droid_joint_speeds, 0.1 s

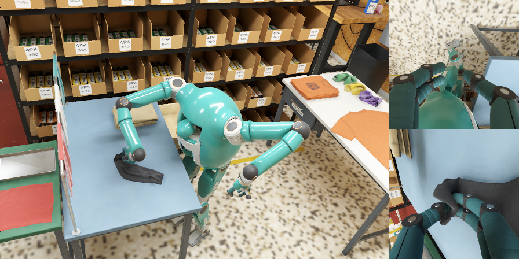R joints 89 37 -99 95 78 -109 -5, 407 -234 843, -7 -73 -68, 5 68 -73, 0, tips 0 -11 146, 12 4 146, -12 3 147. L joints 74 138 -88 138 -63 65 -17, 162 415 961, -11 -23 -97, 91 -41 0, 27, tips 0 23 146, 12 -21 147, -12 -21 147. Torso joints 475. Base. Camera 1125 980 2279, -55 -52 -65, -74 66 10

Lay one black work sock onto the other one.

[0.10, -0.29, -0.24, -0.26, 0.09, -0.07, 0.02, 1.00, 0.000, 0.000, 0.000, 0.000, 0.000, 0.000, 0.000, 0.000, 0.000, 0.01, 0.02, 0.01, 0.00, 0.01, 0.01, -0.01, 0.79, 0.000, 0.000, 0.000, 0.000, 0.000, 0.000, 0.000, 0.000, 0.000, -0.003, 0.000, 0.000, 0.00]
